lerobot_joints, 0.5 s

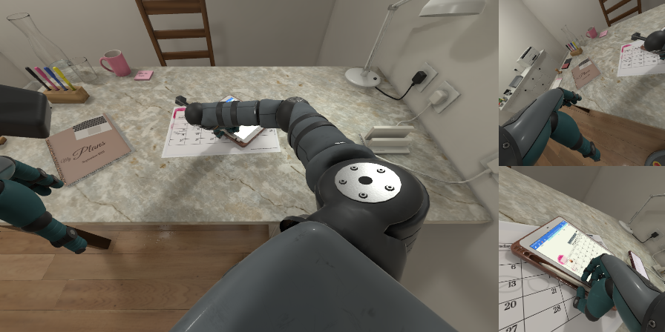R joints 64 42 -78 78 35 -98 123, 514 -336 8, 9 -6 -99, 8 -99 7, 4, tips 18 33 106, 18 61 107, 6 44 75, -10 40 66, -21 39 60. L joints 120 39 -80 133 90 -98 93, 342 70 283, 0 0 -100, -100 0 0, 96, tips 15 12 123, 21 -106 124, 4 -106 125, -13 -107 122, -28 -104 102. Torso joints 642. Camera 104 -51 521, 39 -39 -83, -71 -70 0
{"right_j1.pos": 64.1, "right_j2.pos": 41.9, "right_j3.pos": -77.9, "right_j4.pos": 77.8, "right_j5.pos": 35.1, "right_j6.pos": -98.3, "right_j7.pos": 122.5, "right_grip.pos": 4, "right_thumb_x.pos": 17.6, "right_thumb_y.pos": 33.0, "right_thumb_z.pos": 106.2, "right_index_x.pos": 18.4, "right_index_y.pos": 60.9, "right_index_z.pos": 107.5, "right_middle_x.pos": 5.8, "right_middle_y.pos": 43.6, "right_middle_z.pos": 74.5, "right_ring_x.pos": -10.2, "right_ring_y.pos": 40.2, "right_ring_z.pos": 66.4, "right_little_x.pos": -21.4, "right_little_y.pos": 39.0, "right_little_z.pos": 59.9, "left_j1.pos": 119.9, "left_j2.pos": 38.8, "left_j3.pos": -79.6, "left_j4.pos": 132.6, "left_j5.pos": 89.9, "left_j6.pos": -98.2, "left_j7.pos": 93.3, "left_grip.pos": 100, "left_thumb_x.pos": 15.0, "left_thumb_y.pos": 12.0, "left_thumb_z.pos": 123.1, "left_index_x.pos": 21.1, "left_index_y.pos": -105.7, "left_index_z.pos": 124.2, "left_middle_x.pos": 4.0, "left_middle_y.pos": -106.2, "left_middle_z.pos": 125.3, "left_ring_x.pos": -12.6, "left_ring_y.pos": -106.9, "left_ring_z.pos": 121.5, "left_little_x.pos": -28.1, "left_little_y.pos": -104.4, "left_little_z.pos": 102.2, "t1.pos": 642.1}

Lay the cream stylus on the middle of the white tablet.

{"right_j1.pos": 64.0, "right_j2.pos": 41.9, "right_j3.pos": -77.9, "right_j4.pos": 77.7, "right_j5.pos": 35.1, "right_j6.pos": -98.2, "right_j7.pos": 122.5, "right_grip.pos": 0, "right_thumb_x.pos": 17.6, "right_thumb_y.pos": 33.3, "right_thumb_z.pos": 106.4, "right_index_x.pos": 19.0, "right_index_y.pos": 54.4, "right_index_z.pos": 107.8, "right_middle_x.pos": 5.8, "right_middle_y.pos": 43.6, "right_middle_z.pos": 74.6, "right_ring_x.pos": -10.2, "right_ring_y.pos": 40.2, "right_ring_z.pos": 66.6, "right_little_x.pos": -21.0, "right_little_y.pos": 39.4, "right_little_z.pos": 59.8, "left_j1.pos": 119.9, "left_j2.pos": 38.8, "left_j3.pos": -79.5, "left_j4.pos": 132.6, "left_j5.pos": 89.9, "left_j6.pos": -98.2, "left_j7.pos": 93.3, "left_grip.pos": 100, "left_thumb_x.pos": 15.0, "left_thumb_y.pos": 12.0, "left_thumb_z.pos": 123.1, "left_index_x.pos": 21.1, "left_index_y.pos": -105.7, "left_index_z.pos": 124.2, "left_middle_x.pos": 4.0, "left_middle_y.pos": -106.2, "left_middle_z.pos": 125.3, "left_ring_x.pos": -12.6, "left_ring_y.pos": -106.9, "left_ring_z.pos": 121.5, "left_little_x.pos": -28.2, "left_little_y.pos": -104.4, "left_little_z.pos": 102.2, "t1.pos": 642.0}
